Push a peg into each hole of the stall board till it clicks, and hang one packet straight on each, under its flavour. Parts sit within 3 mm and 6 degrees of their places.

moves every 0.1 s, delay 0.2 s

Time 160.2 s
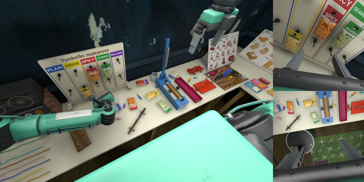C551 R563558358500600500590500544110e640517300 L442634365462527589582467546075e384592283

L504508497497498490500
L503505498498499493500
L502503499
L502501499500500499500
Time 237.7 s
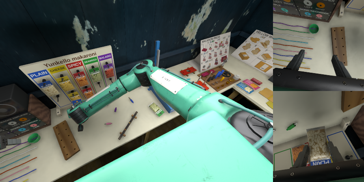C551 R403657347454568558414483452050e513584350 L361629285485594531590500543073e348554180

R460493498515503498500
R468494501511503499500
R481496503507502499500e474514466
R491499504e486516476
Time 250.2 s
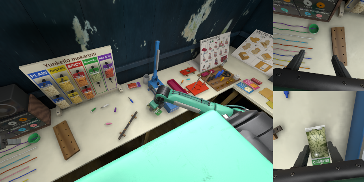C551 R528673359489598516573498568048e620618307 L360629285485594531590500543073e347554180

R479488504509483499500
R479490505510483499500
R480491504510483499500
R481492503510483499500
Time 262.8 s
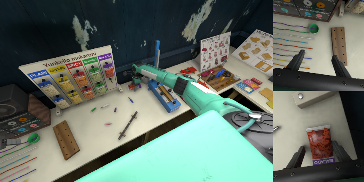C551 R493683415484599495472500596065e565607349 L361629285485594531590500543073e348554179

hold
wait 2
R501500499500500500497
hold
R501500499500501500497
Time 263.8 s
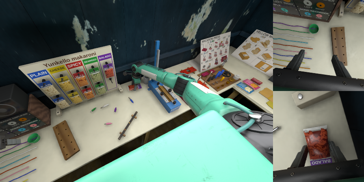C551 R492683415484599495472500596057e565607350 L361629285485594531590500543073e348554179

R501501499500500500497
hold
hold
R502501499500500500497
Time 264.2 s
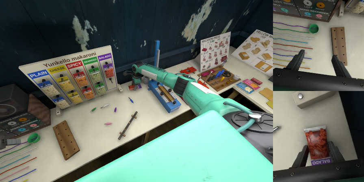C551 R493683415484599495472500596053e565607350 L361629285485594531590500543073e348554180

R502499499
R502495499
R502489499
R503482499501500500500
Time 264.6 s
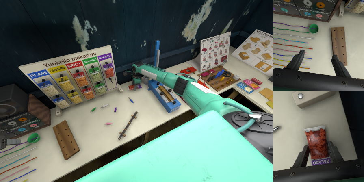C551 R493683415484599495472500596050e565607350 L361629285485594531590500543073e348554179

R503478498502498501500
R501477495504495502500e503491504
R499480492506492502500
R497484489509489503500
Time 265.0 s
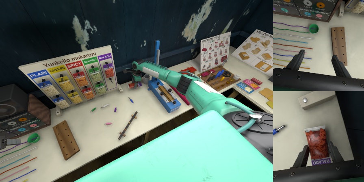C551 R493677415484599496471499596050e569605350 L361629285485594531590500543073e348554179

R496489486511486504500
R496490485512485504500
R496491485513485503500
R495491486513486502500
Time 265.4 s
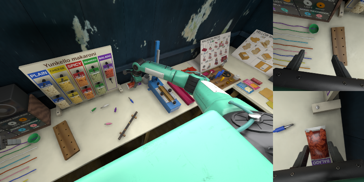C551 R491669410479597508454483587050e578603349 L361629285485594531590500543073e348554180

R495492486514486502500
R495493487514487502500
R495494487514487502500
R495494488515487501500
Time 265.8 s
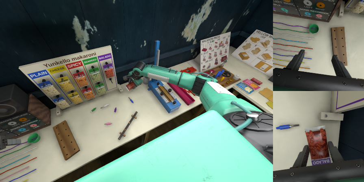C551 R489665405474594520440468574050e587602347 L361629285485594531590500543073e348554180

R494495487516488500500
R494495488516488500500
R494495489516488499500
R494496489516489499500
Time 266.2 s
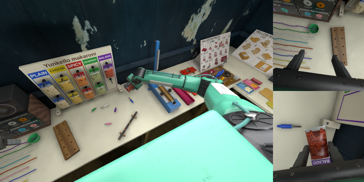C551 R486662399467587537428452550050e592603344 L361629285485594531590500543073e347554180

R494496489516490498500
R494496490517490498500
R492497491517490497500
R492498491517491497500
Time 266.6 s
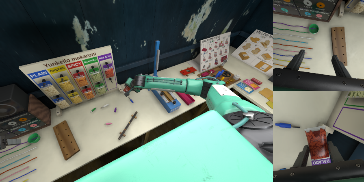C551 R483660395463579549421445528050e595604342 L361629285485594531590500543073e347554180

R492498491517492497500
R492498491518492496500
R491498492518492495500
R490498493518493495500
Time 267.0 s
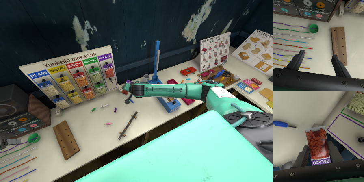C551 R479659391458565563416446500050e595607340 L361629285485594531590500543073e348554180

R489499493518493495500
R489500493518494494500
R488500494518495493500
R487499495518495493500
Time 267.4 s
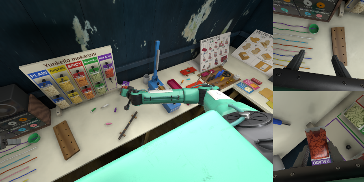C551 R474658388456550574413456478050e592611338 L361629285485594531590500543073e348554180

R485500495517495492500
R485500496517496492500
R484501497518497492500
R483501498517497492500
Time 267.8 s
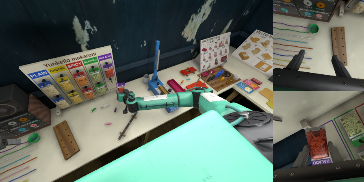C551 R467658386455536582411473463050e586616338 L361629285485594531590500543073e347554180

R483501500515498492500
R485500503512499493500
R489500504509499495500
R493500505505499498500e479500505
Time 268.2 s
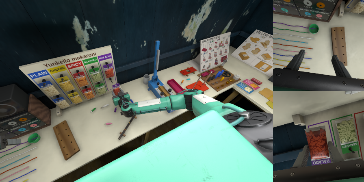C551 R460658386455521587411494456050e578620338 L361629285485594531590500543073e348554180

R497501503502499499500
hold
hold
hold
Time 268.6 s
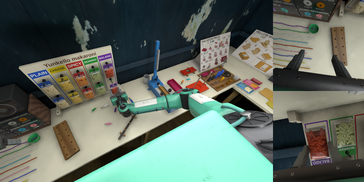C551 R457658388455517588411500454050e573620339 L361629285485594531590500543073e348554180

R500500503
R499501506
R497500509500501501500
R496500511
R495500512
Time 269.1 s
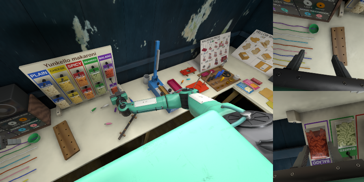C551 R456658390455517588411500454050e572619339 L361629285485594531590500543073e348554180

R495501512
R496501511
R496502510
R497502507
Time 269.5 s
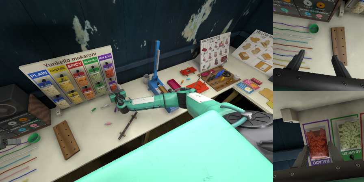C551 R454658395456516588411499455050e569619340 L361629285485594531590500543073e348554180

R499502505
R500501502
hold
hold
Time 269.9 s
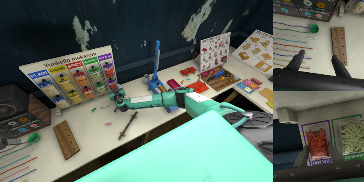C551 R452659398456517588411499455050e567619340 L361629285485594531590500543073e348554180

hold
R502501500500500500522
hold
hold
hold
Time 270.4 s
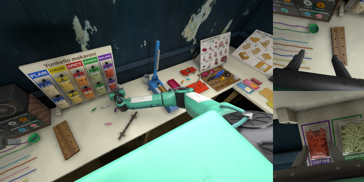C551 R452659398456517588411499455055e567619341 L361629285485594531590500543073e348554180

R502500498
R503500495
R507500489
R511500482
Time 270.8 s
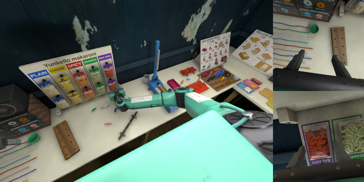C551 R452659398456517588411499455072e567619341 L361629285485594531590500543073e348554180

R514499474
R517496466e507504496
R519493465
R518491467
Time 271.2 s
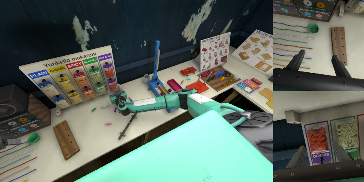C551 R456658389456517588411499455072e571620339 L361629285485594531590500543073e348554180

R515492474
R510494482
R506497490
hold
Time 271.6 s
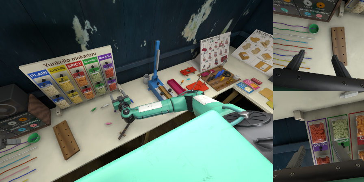C551 R462654378455517588411499455072e579620337 L361629285485594531590500543073e348554180

hold
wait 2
L503500504502500501500
L504500509504500502500
L506500517507500504500
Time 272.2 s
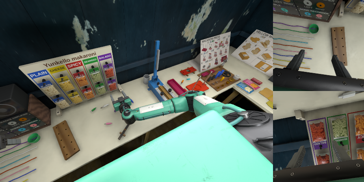C551 R464654376456517588411499455072e580620336 L361629285485594531590500543073e348554180

L507499525510500505500
L509498531514500507500
L511498534516500508500e493499528
L512498534517500508500e493500530
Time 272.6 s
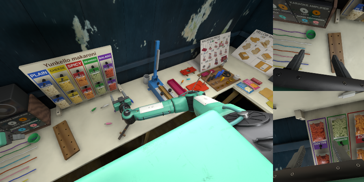C551 R463654376456517588411499455072e580620336 L362629291482591538590500543073e346554185

L512498532517499508500e494502532
L512498530517499509500
L512498529517500509500
L513497529517500508500
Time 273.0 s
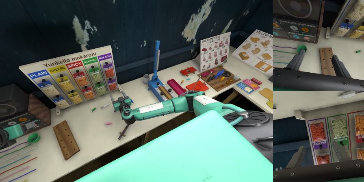C551 R463654376456517588411499455072e580620336 L366628306471575559590500544073e344554196

L512496528517500508500
L512496529517500509500
L513496528517500509500
L513495529517500508500
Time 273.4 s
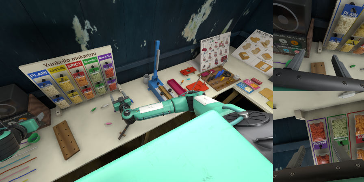C551 R463654376456517588411499455072e580620336 L370627319463555575590500544073e343558209

L512495529517500508500
L511495530517499509500
L511495531517499508500e508518536
L510495529515500507500
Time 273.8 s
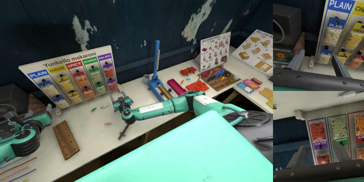C551 R463654375456517588411499455072e580620336 L375625331457530585589500545073e344567222

L508495525513500507500
L506496517510500505500
L505497511506500503500
L504498505
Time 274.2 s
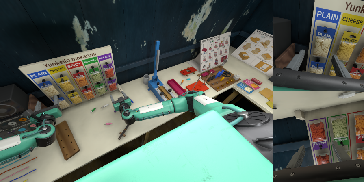C551 R463654375456517588411499455072e580621336 L378623343455506589589500546073e348574236

L502499501501500501500
hold
hold
L501501502
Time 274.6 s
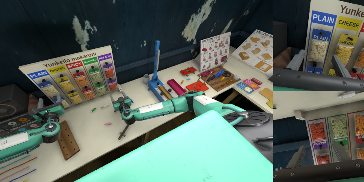C551 R463654375456517588411499455072e580621336 L379622346454500589589500546073e349576239

L499501505
L497501508
L495501511
L494502514
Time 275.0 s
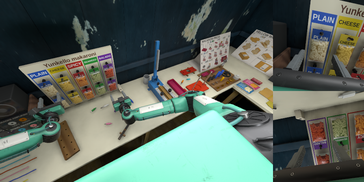C551 R463654375456517588411499455072e580621336 L378623347454500589589500546073e349577240

L494502515500500500497
L494501515
L495500513500500500497
L496499511e502498508
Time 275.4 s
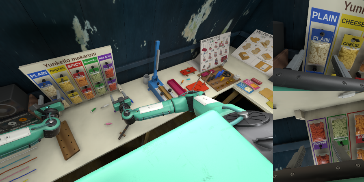C551 R463654375456517588411499455072e580621336 L375623353455500589589500545070e350577242

L497499509500500500497
L498500507
L499500504
hold
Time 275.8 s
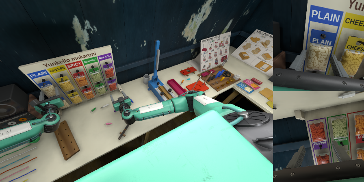C551 R463654375456517588411499455072e580621336 L373623358455500589589500545064e351576245

hold
L502500499500500500497
L502500499500500500496
hold
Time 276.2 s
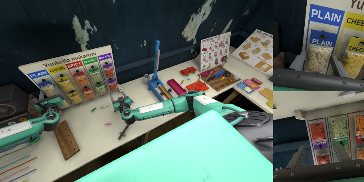C551 R463653375456517588411499455072e580620336 L372623359455500589589500545064e351575245

L502500500500500500497
hold
hold
L502500499500500501497
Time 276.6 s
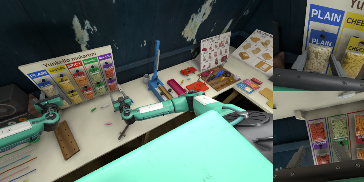C551 R463654375456517588411499455072e580620336 L372623359454500589589500546058e351575245

hold
hold
L502500500500500500497
hold
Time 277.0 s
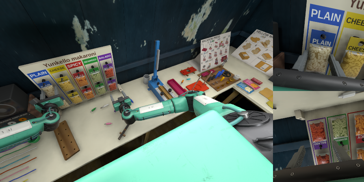C551 R463654375456517588411499455072e580620336 L372623359454500589589500546054e351576245

hold
L502500499500500500497
hold
hold
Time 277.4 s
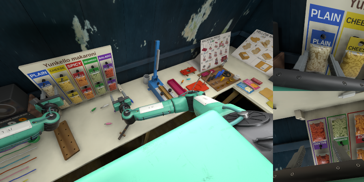C551 R463654375456517588411499455072e580620336 L372623359454500589589500546052e351576245

hold
L502500499
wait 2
L502499499
L503498499501501500500
L503498498
L502499498501501500500
hold
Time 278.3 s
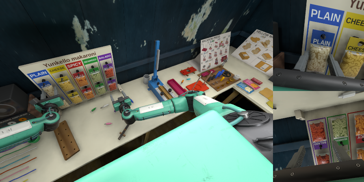C551 R463654375456517588411499455072e580620336 L372623359455500589589500545050e351575245

L502501499
hold
hold
hold
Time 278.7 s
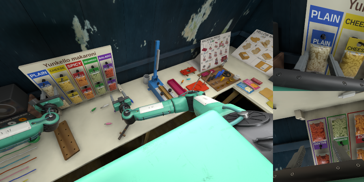C551 R463653375456517588411499455072e580620336 L372623359456499590590499544050e351576244

L502499499500500500522
hold
hold
hold
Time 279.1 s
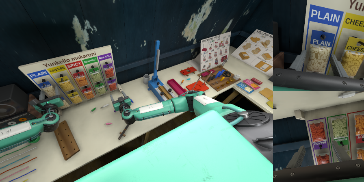C551 R463654375456517588411499455072e580620336 L373623359456499590590499544071e351576244

L502500498
L503500496
L507500490
L511500482
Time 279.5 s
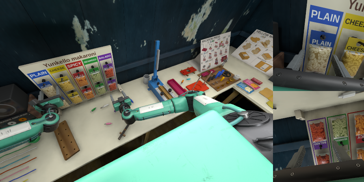C551 R463654375456517588411499455072e580620336 L373623358456499590590499544072e351576244

L515498473
L518495467e495499485
L519492465e495498484
L519490468e495498484
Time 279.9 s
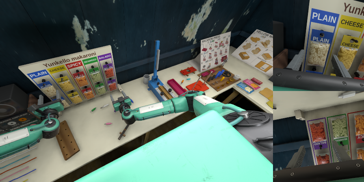C551 R463654375456517588411499455072e580620336 L377622350456500590590499544072e350576240

L515491474e496498486
L511493483
L506496490
L504499496
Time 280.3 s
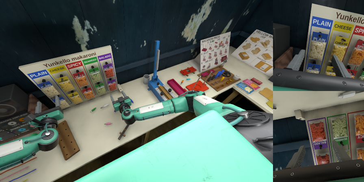C551 R463654375456517588411499455072e580621336 L383619338456500590590499544072e348576235

hold
hold
hold
hold
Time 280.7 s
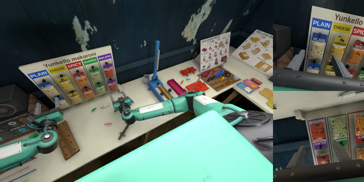C551 R463654375456517588411499455072e580621336 L384618336456499590590499544072e347576233

hold
hold
hold
hold
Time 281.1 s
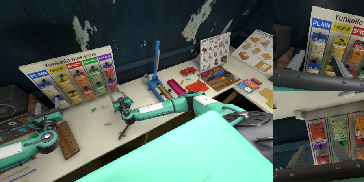C551 R463654375456517588411499455072e580621336 L384618336456499590590499544072e347576233

hold
hold
hold
hold
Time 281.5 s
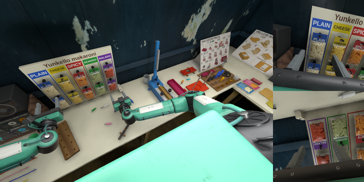C551 R463654375456517588411499455072e580621336 L384618336456499590590499544072e347576233

done
